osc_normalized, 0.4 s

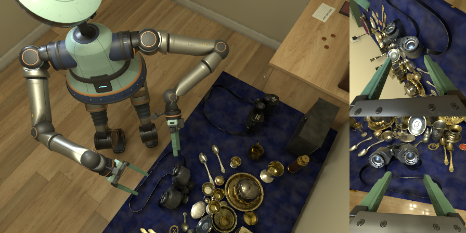R 571 102 125, 34 65 -68, 77 -61 -19, 72. L 458 273 120, 80 -5 -60, -58 22 -79, 72. Camera 831 223 1205, -44 6 -90, 17 98 -2

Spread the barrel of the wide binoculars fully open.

[0.000, 0.000, 0.000, 0.000, 0.000, 0.000, -0.80, 0.023, -0.067, -0.048, 0.047, -0.019, -0.049, -0.80]
